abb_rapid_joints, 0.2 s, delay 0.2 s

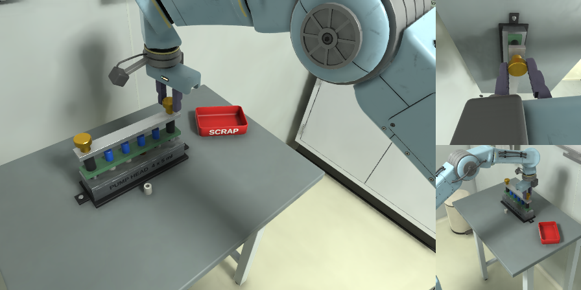R joints -7 58 -5 53 -19 82 55, 739 55 152, 0 0 -100, -97 -24 0, 28. Torso joints 529. Camera 297 335 527, 50 -52 -69, -65 -75 8
MoveAbsJ [-6.7,58.1,-5.1,52.8,-18.9,82.0,55.2], vmax, fine, tool0;
g_MoveTo 27.8;
Set_torso [529.4];

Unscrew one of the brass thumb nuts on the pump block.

MoveAbsJ [-2.9,56.7,6.2,55.8,-28.6,80.4,10.5], vmax, fine, tool0;
g_MoveTo 18.2;
